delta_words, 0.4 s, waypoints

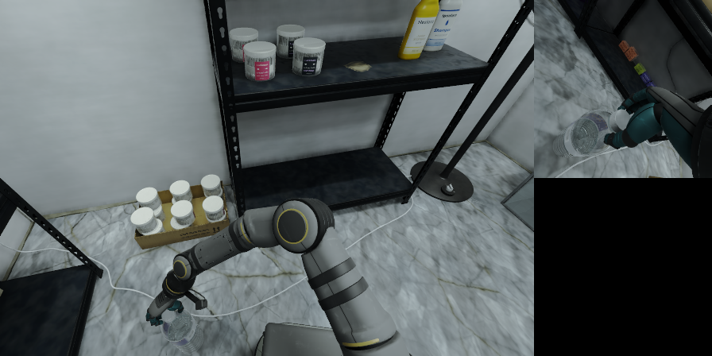R -267 745 204, 0 100 0, -88 0 -47, 40, tips 13 10 105, 18 64 106, 4 62 105. Base. Head 7 46. Camera 1041, 0 71 70, 100 0 0

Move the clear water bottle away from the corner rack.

R close 13t500507500i500496500m500492500 B500500500
